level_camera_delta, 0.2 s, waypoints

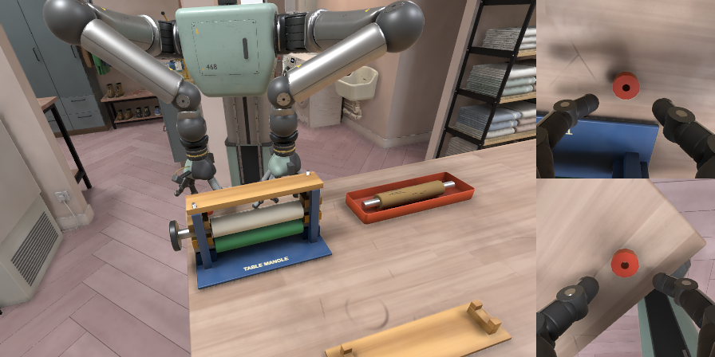R -215 488 702, 0 100 0, -88 0 47, 45, tips 0 -32 145, 23 98 133, 0 31 147, -23 103 129. L 28 483 694, 1 100 1, 95 -1 31, 45, tips 0 32 144, 23 -100 132, 0 -31 147, -23 -101 131. Base. Camera 544, -3 52 86, 100 5 0

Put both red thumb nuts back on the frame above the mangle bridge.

R500500500500500500501t500499500i500504496m500500500 L500503499500500500501t500500500i500496496m500499499r500498498 B500500500
